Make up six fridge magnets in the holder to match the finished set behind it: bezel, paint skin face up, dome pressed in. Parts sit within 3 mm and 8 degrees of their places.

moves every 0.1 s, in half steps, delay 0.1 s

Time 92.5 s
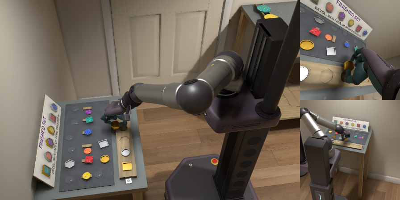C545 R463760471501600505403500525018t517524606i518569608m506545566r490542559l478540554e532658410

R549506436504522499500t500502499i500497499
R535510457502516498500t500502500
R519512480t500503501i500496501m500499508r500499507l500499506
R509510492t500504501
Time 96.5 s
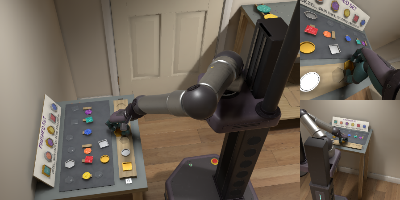C545 R465768468500600500411500545019t517523607i517570608m506544574r490541566l478539560e535661407

Rt500501499m500500497r500500497l501500497
R503498504t501503499i501496499
R503490504m500500497r500500497
R504480499m500500497r500500497l500500498
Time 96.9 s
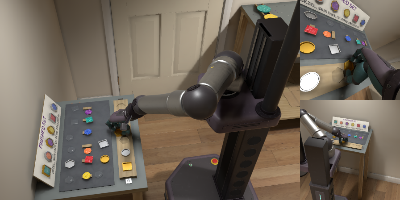C545 R465768468500600500411500545019t517523607i517569608m506544572r490540564l479539557e535661407

R517468481504496497500m500500497l500500498
R530460462508492497500m500500497r500500497l500500498
R538468450509488496500
R536484455509488496500m500501498r499501498l500501499
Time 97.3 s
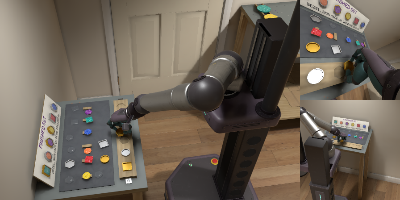C545 R468763464501600503409500542019t518523607i517569608m506544568r490540560l479540555e539654408

R523500469
R512506488
hold
hold
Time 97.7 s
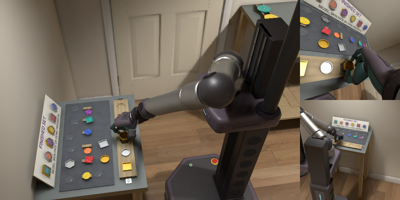C545 R471762459502600506408500538019t518523607i517569608m506545566r490541559l478541554e545650407

hold
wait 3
R500514502e495514495
R500528502500498500500
R500530502
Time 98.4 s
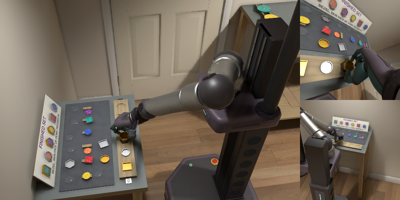C545 R471764459502600506408500538019t518523607i517569608m506545566r490541559l478541554e545651407

R502522500
R500512498500500500500
R500506498
R500506500
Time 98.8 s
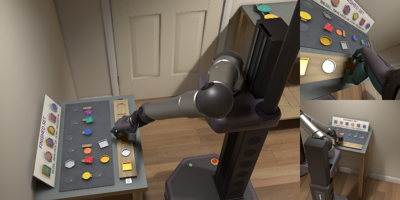C545 R471768459503600506407500537019t518523607i517569608m506545566r490541559l478541554e545657405

R502508502
hold
hold
hold
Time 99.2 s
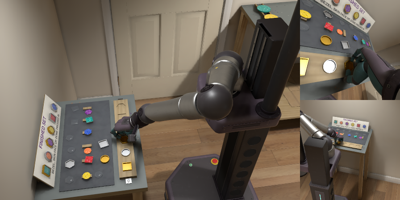C545 R471769459503600507407500537019t518523607i517569608m506545566r490541559l478541554e544658404

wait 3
Rt499501499i500498499
Rt500499500i500499500
Rt500498500i500502500
Rt500495500i500505500
Rt500497500
Rm500499503r500500502l500500502
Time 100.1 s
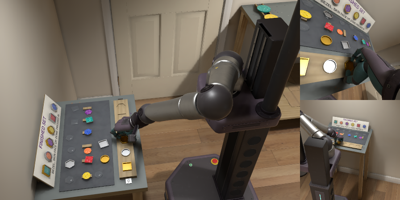C545 R471769459503600506407500537022t517521607i517571608m506545566r490541559l478541554e545658404

R501498504t499500500m500499505l501498503
Rt499501500m500500505
R501492504m500500504r500500502l501499503
R502482502m500500503r500500502
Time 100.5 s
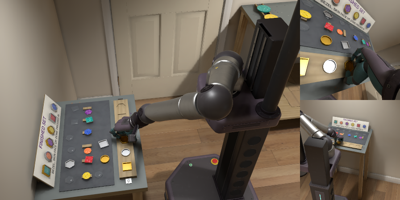C545 R471769459503600506407500537025t517519607i517574608m506544570r490541561l479539556e544658404

R497476494500502500500r500500502
R487474482498504500500r500500502l500500502
R466480458496508503500m500500501r500500502l500500501
R443488431494510503500
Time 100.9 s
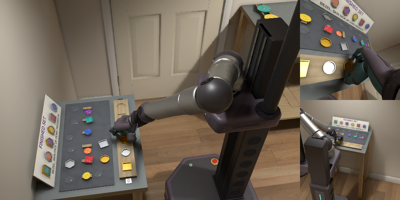C545 R471766458503600506408500538024t516520607i517574608m506544574r490541563l479539558e544652407

R425494412492514503500r500499501e421424590
R420496409492514503500r500499501e418448586
R434500421492514503500e436478561
R455504441494510503500
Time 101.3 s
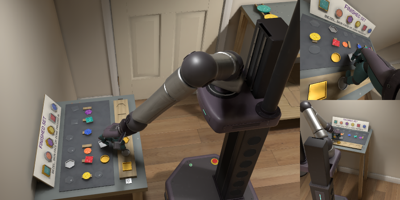C545 R459765444501600503411500545024t516520607i517574608m506544574r490540566l479539559e532640421

R473508466496506503500
R489508486
R497508496
hold
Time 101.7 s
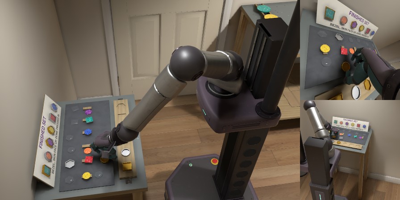C545 R453766436500600500413500549024t516520607i517574608m506544574r490540566l479539559e526640424

hold
hold
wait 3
R502514502
R502530502
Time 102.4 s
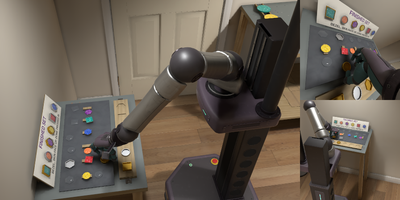C545 R452767436500600500413500549024t516520607i517574608m506544574r490540566l479539559e526641424

R500534502
R500526502
R502514502
hold
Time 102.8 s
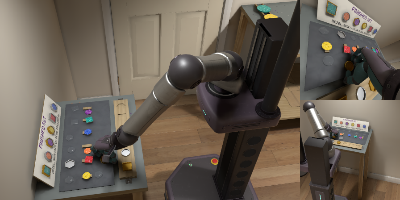C545 R452772436500600500413500549024t516520607i517574608m506544574r490540566l479539559e525645421

hold
Rt501505500i500494500
hold
Ri500494500
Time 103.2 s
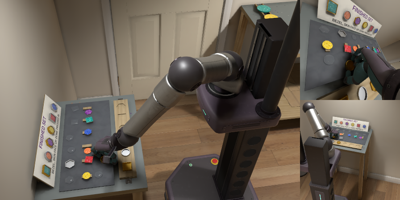C545 R453772436500600500413500549023t517521607i517573608m506544574r490540566l479539559e525646421

Rt500500499i500499499
Rt500502499i501497498m500500497r500501498l500501498
Rr500500497l501500497
R500496502t500503499i501496499m500500497r500500497l501500497
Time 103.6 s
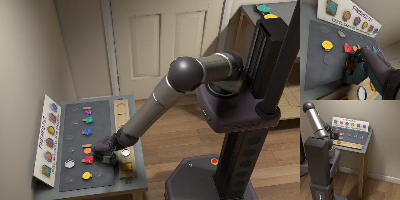C545 R453772436500600500413500549020t517522607i517570608m506544574r490540565l478539559e525646421

R500490502t500503499m500500497r500500497l501500498
R501480504m500500497r500500497l500501498
R507466515502498500500t500503499m500500497l500501498
R514454532504496497500
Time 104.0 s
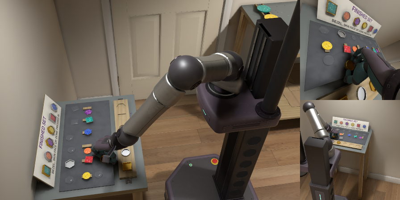C545 R452772436500600500413500549019t517523606i517570608m506544570r490540562l479539556e525645421

R527450558506492497500m500500498r500501499l500501499e523458516
R536456583508488497500
R542470598511484496500
R544484604511484494500
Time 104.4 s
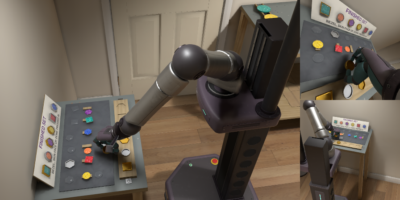C545 R456764444501600503411500545019t517523606i517570608m506544567r490541560l478541554e529638424

R546496605513484494500
R546498603511486494500e538582422
R542500598511486496500e531596425
R537500589509488496500
